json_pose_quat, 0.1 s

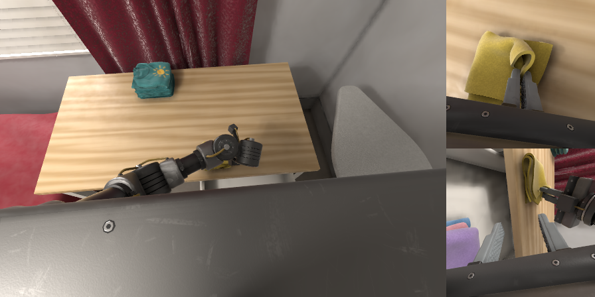R 213 -84 906, 89 22 -41, 38 14 91, 53. L 413 -39 892, 42 31 -85, 7 -95 -31, 5. Base. Camera 109 -6 1616, 40 -4 -91, -9 -100 0
{"right": {"position": [0.213, -0.084, 0.906], "rotation": [0.343, 0.502, 0.671, 0.423], "gripper": 0.053}, "left": {"position": [0.413, -0.039, 0.892], "rotation": [0.162, -0.962, 0.000, -0.218], "gripper": 0.005}, "base": [0.000, 0.000, 0.000]}

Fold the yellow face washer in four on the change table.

{"left": {"position": [0.413, -0.041, 0.887], "rotation": [0.161, -0.963, 0.000, -0.217], "gripper": 0.002}}
